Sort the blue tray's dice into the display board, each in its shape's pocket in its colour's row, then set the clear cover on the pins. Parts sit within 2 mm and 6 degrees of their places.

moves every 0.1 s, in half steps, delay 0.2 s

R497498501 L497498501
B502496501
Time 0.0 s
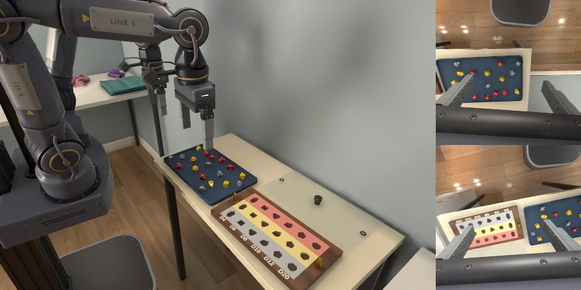C530 R487574385500600500452500588110e411504371 L447586461500600500451500587110e378506491

B507485504
B514471508
B521459512
B524452514
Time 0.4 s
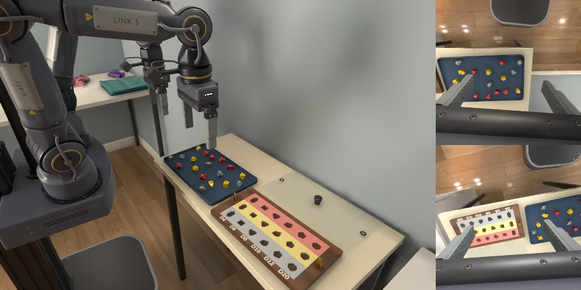C530 R490574384500600500451500587110e413504370 L450586460500600500451500587110e380506490

B525451514
B523455512
B517465510
B511476507
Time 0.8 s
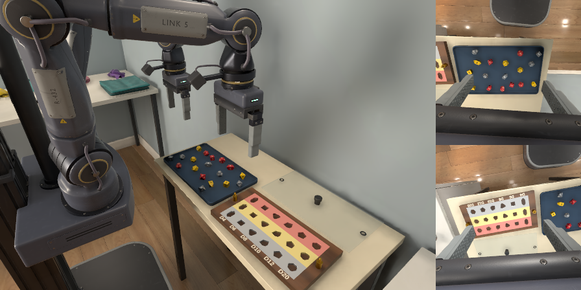C530 R512575376500600500447500585110e434504360 L469586450499600500447499585110e396506478

hold
hold
hold
hold
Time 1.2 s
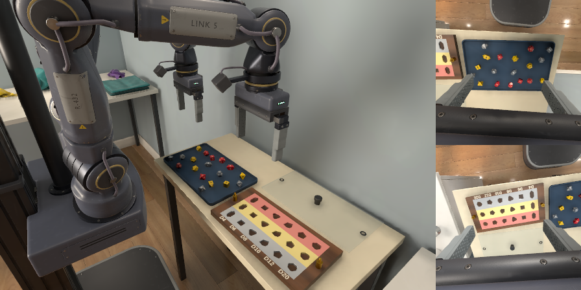C530 R520574373500600500446500584110e445504354 L476586447499600500446499584110e405506473

hold
hold
hold
R497500503500500500460 L494498504
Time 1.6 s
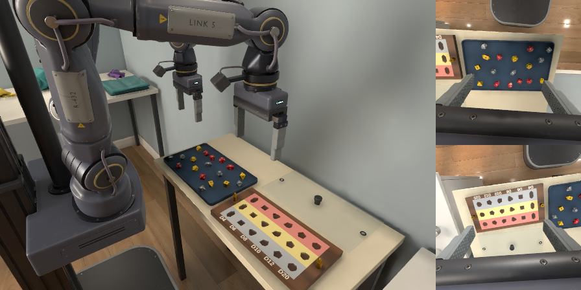C530 R520574374500600500446500584110e445504354 L476586447499600500446500584110e405506472

R493510515500500500460 L489500515
R488522532500502500460 L479500532
R483534552 L466498551
R478546565500502500460 L455498566
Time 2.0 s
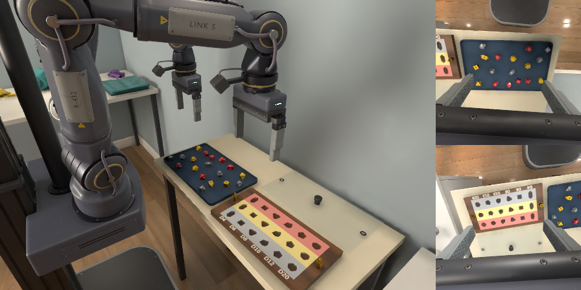C530 R520576375499600500446500584110e445504355 L475586448500600500446500584110e404506473

R478554569500502500460 L451498576
R478558569501502498460 L446498581
R477562571501504498460 L441500588
R477562571 L442500586
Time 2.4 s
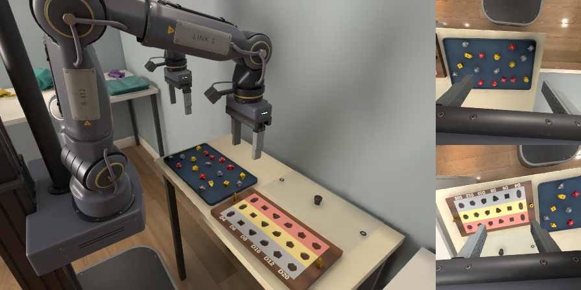C530 R516587390499600500448500585070e448504358 L465586464500600500446500584110e394504480

R477562571500502500500 L445498585
R478562569500502500500 L446498586
R478562569501502498500 L444498587
R480562570503504499500 L441500588
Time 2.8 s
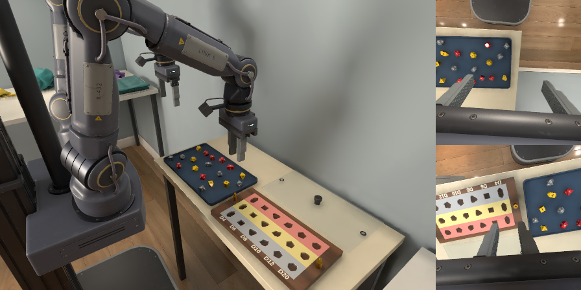C530 R512600403500600499450500586030e453504366 L454586480500600500446500584110e380503486

R477564571 L442500586
R480562570500502500500 L445498585
R478562569500502500500 L444498587
R478562569501502498500 L445500585
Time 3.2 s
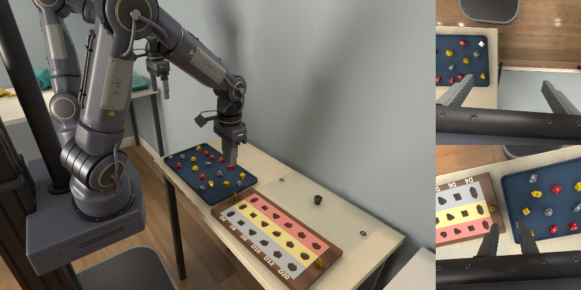C530 R506616420500600500451500587030e461506379 L441586501500600500446500584110e369503488

R478562569501504498500 L445500585
R480562570 L445498585
R483552563503502499500 L454498569
R483542552 L465498554
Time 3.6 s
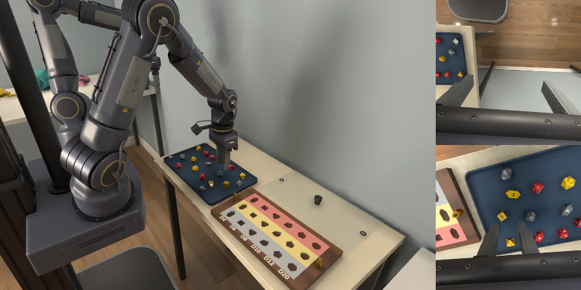C530 R502630436500600499454501589030e467511396 L428587520500600499446500584110e362504488

R490524533502502501500 L476498533
R493512516 L488498517
L496498505
hold
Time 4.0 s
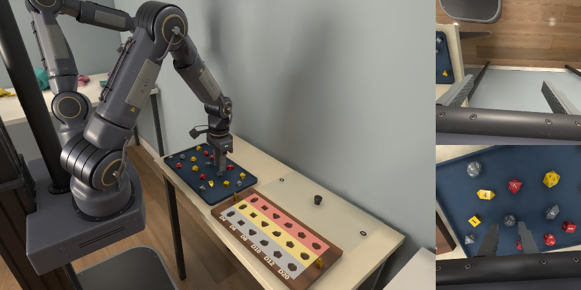C530 R499638446500600500455500589030e469517408 L422587531500600499446500584110e361504488

hold
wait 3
R499498497 L498498495
hold
hold
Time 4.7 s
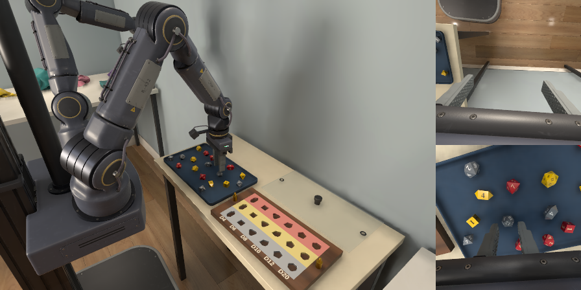C530 R499638446500600500455500589030e469517409 L421586532500600500446500584110e361504488

hold
R501518498
R501538498500498500500
R499536497 L501498498
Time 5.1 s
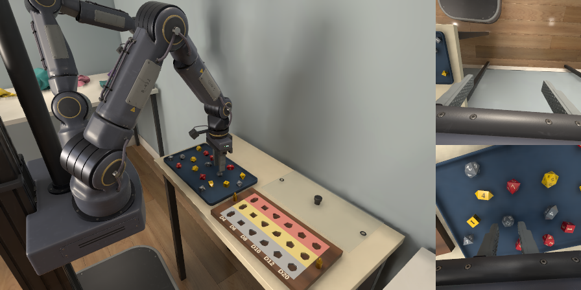C530 R499638446500600500455500589030e469517409 L421586531500600500446500584110e361504488

R499520497
R499508497501500498500
hold
hold
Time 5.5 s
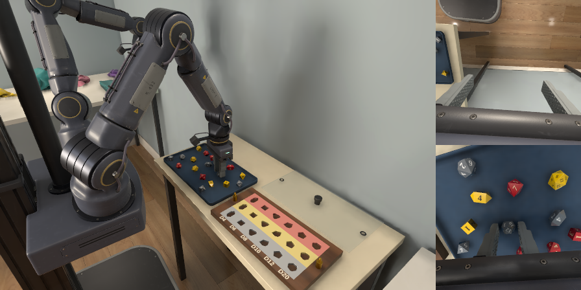C530 R499644446500600500454500589030e472520412 L422586531500600500446500584110e361504488

R500498500500500500470
hold
hold
R499500497
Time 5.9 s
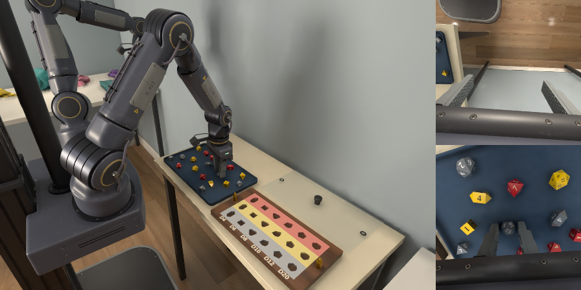C530 R499645446500600500454500589030e472520412 L422586531500600500446500584110e361504488

hold
hold
R499496497
R499486497
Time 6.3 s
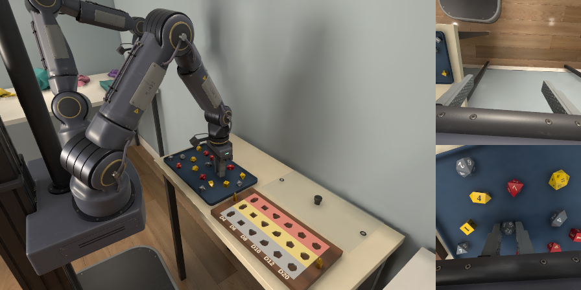C530 R499645446500600500454500589022e472521412 L422586531500600500446500584110e361504488

R499472497
R501458494500504500500
R504450486500508500500
R510454467500514500500
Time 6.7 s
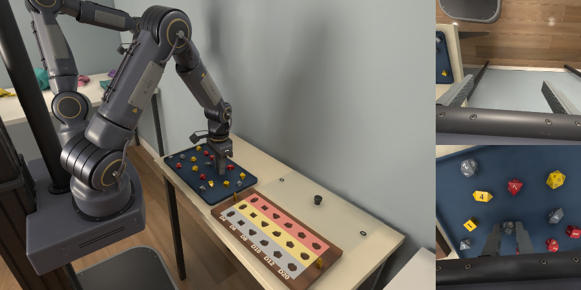C530 R499641446500600500454500589022e471519411 L422586531500600500446500584110e361504488

R520462445500518500500
R530478423500520500500
R535492411500520500500
R537500403500522500500
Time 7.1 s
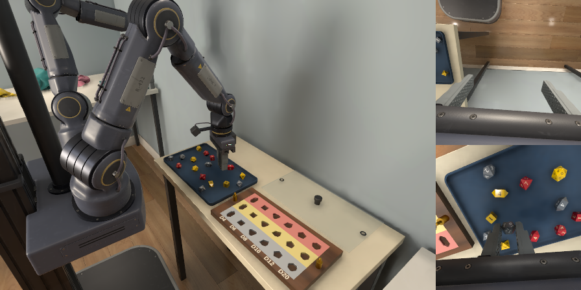C530 R503632437501600500465500593022e468513402 L421586531500600500446500584110e361504488

R536500404500522500500
R536498404500520500500
R539498403498520499500
R536498404498522499500
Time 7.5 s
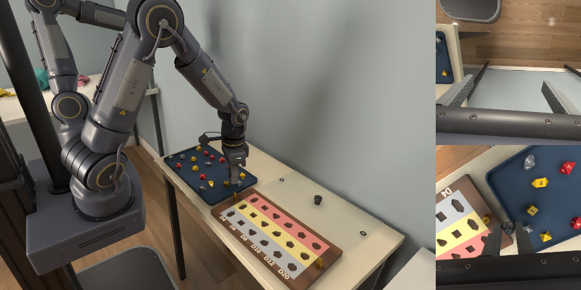C530 R511632417500600501480500598022e470512391 L422586531500600500446500584110e361504488

R535498406500522500500
R537498407500520500500
R538500405500520500500
R536500404500520500500
